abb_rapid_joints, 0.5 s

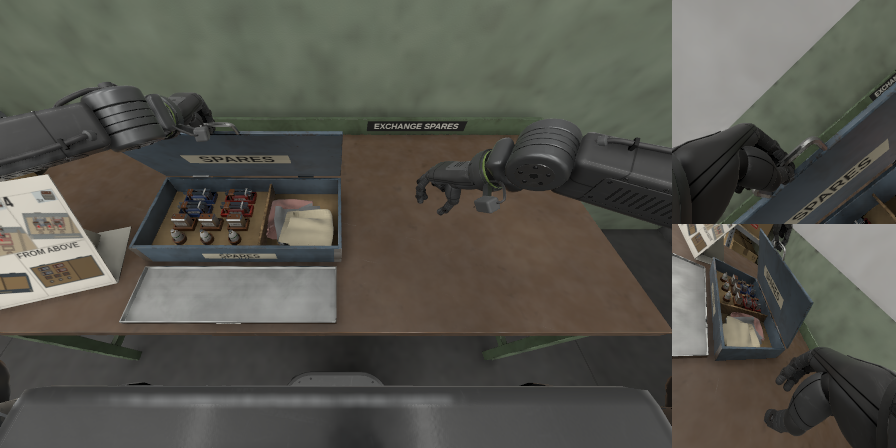R joints 95 71 -99 128 76 -50 21, 452 -192 263, 0 0 -100, 76 65 0, 31, tips 13 17 104, 20 61 106, 5 61 105, -8 34 55, -18 33 50. L joints 106 66 -108 116 38 -51 73, 592 267 335, 39 0 -92, -92 0 -39, 0, tips 14 -41 103, 17 -46 105, 5 -37 102, -8 -36 47, -18 -35 43. Torso joints 799. Base. Head 0 55. Camera 128 0 658, 57 0 -82, 0 -100 0
T_ROB_R: MoveAbsJ [95.0,71.1,-99.2,127.5,76.0,-50.1,21.3], vmax, fine, tool0;
T_ROB_R: g_MoveTo 30.8;
T_ROB_R: Set_thumb [12.9,17.4,104.4];
T_ROB_R: Set_index [20.0,60.6,105.7];
T_ROB_R: Set_middle [5.5,60.9,105.1];
T_ROB_R: Set_ring [-8.3,33.6,55.4];
T_ROB_R: Set_little [-18.1,32.8,49.7];
T_ROB_L: MoveAbsJ [105.8,66.0,-108.4,116.2,37.5,-51.4,72.9], vmax, fine, tool0;
T_ROB_L: g_MoveTo 0.0;
T_ROB_L: Set_thumb [13.7,-40.7,102.6];
T_ROB_L: Set_index [17.4,-45.7,105.1];
T_ROB_L: Set_middle [4.8,-36.8,102.2];
T_ROB_L: Set_ring [-8.4,-35.8,46.8];
T_ROB_L: Set_little [-18.1,-34.7,42.7];
Set_torso [798.9];
Set_base [0.0,0.0,0.0];
Set_head [0.1,55.1];

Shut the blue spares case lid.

T_ROB_R: MoveAbsJ [95.0,71.0,-99.2,127.5,76.0,-50.1,21.3], vmax, fine, tool0;
T_ROB_R: Set_thumb [12.9,17.5,104.4];
T_ROB_R: Set_middle [5.7,61.0,105.1];
T_ROB_R: Set_ring [-8.4,33.6,55.1];
T_ROB_R: Set_little [-17.1,33.0,48.9];
T_ROB_L: MoveAbsJ [102.5,71.7,-108.8,125.2,30.5,-53.9,77.3], vmax, fine, tool0;
T_ROB_L: Set_thumb [16.5,-63.3,89.7];
T_ROB_L: Set_index [16.3,-30.4,97.9];
T_ROB_L: Set_middle [3.6,-28.1,97.0];
T_ROB_L: Set_ring [-8.5,-35.8,46.6];
T_ROB_L: Set_little [-17.8,-34.7,42.7];
